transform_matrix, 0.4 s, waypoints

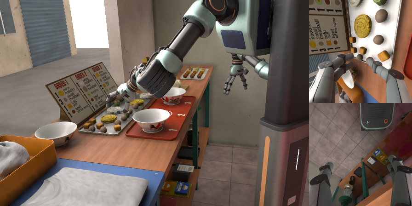R 389 -222 917, 0 0 -100, 0 100 0, 126, tips 0 -75 146, 12 74 147, -12 74 147. L 429 508 951, 50 49 -72, -58 -43 -69, 32, tips 0 25 145, 12 -24 147, -12 -24 147. Base. Camera -708 861 1380, 84 -42 -33, -47 -88 -5
right matrix: -1.000 0.000 -0.002 0.389 0.000 1.000 0.000 -0.222 0.002 0.000 -1.000 0.917; gripper: 0.126; thumb: 0.000 -0.075 0.146; index: 0.012 0.074 0.147; middle: -0.012 0.074 0.147
left matrix: 0.649 -0.577 0.495 0.429 -0.758 -0.434 0.487 0.508 -0.066 -0.692 -0.719 0.951; gripper: 0.032; thumb: 0.000 0.025 0.145; index: 0.012 -0.024 0.147; middle: -0.012 -0.024 0.147
base: 0.000 0.000 0.000

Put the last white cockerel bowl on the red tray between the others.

right matrix: -1.000 0.000 -0.001 0.389 0.000 1.000 0.000 -0.223 0.001 0.000 -1.000 0.917
left matrix: 0.911 -0.215 0.351 0.396 -0.411 -0.462 0.785 0.657 -0.006 -0.860 -0.510 0.946; index: 0.012 -0.023 0.147; middle: -0.012 -0.023 0.147
